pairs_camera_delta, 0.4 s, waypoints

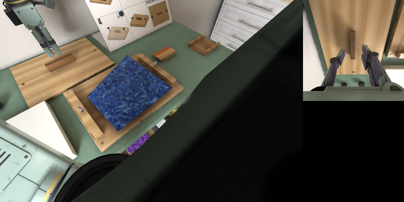R -378 -200 521, 0 56 83, 66 62 -42, 48. Base. Head -41 56. Camera 419, 0 -56 -83

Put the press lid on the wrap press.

position x=-1 y=+35 z=+57 rotation rx=+0.0 ry=-0.3 rz=-0.4 | base forward=+0 left=+0 turn_left=+0.0
